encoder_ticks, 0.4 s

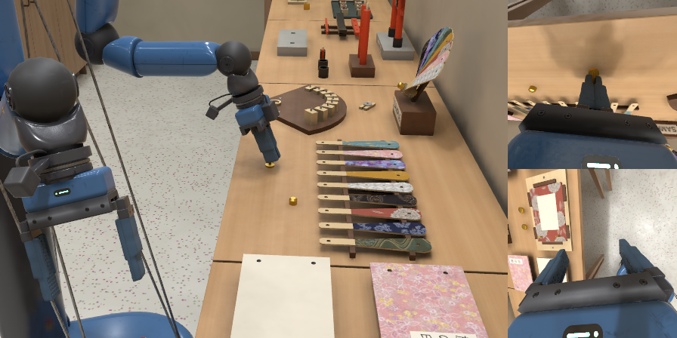R joints 43 -7 129 0 -98 -149, 354 -472 992, 31 -28 -91, -93 -31 -22, 94. L joints -5 -16 111 0 -73 0, 420 187 848, 38 -3 -92, 8 100 0, 4. Torso joints 756. Base. Camera 679 -992 1435, -22 86 -46, 97 25 0
2541,1971,3519,2051,937,349,94,1992,1868,3315,2044,1215,2051,4,756,0,0,2048

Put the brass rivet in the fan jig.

2541,1971,3519,2052,937,349,94,2011,1871,3417,2045,1111,2049,0,756,0,0,2048
